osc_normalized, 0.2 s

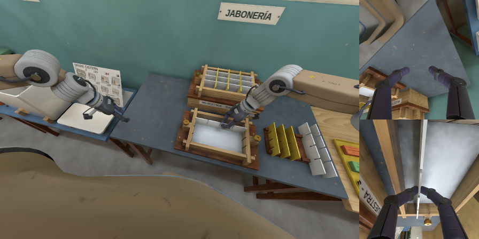R 446 -115 76, -5 33 -94, -100 -2 4, 0, tips 0 -7 146, 0 7 147. L 334 361 131, 28 -20 -94, 58 82 0, 40, tips 0 29 146, 0 -28 147. Base. Head 15 57. Camera 84 20 604, 52 14 -84, 26 -97 0

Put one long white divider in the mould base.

[0.000, 0.000, 0.000, 0.000, 0.000, 0.000, 1.00, 0.000, -0.096, 0.042, 0.000, 0.145, 0.076, 0.000, 0.000, 0.000, 0.000, 0.000, 0.000, 0.36, 0.000, 0.000, 0.000, 0.000, 0.000, 0.000, 0.000, 0.000, 0.000, 0.000, 0.000]
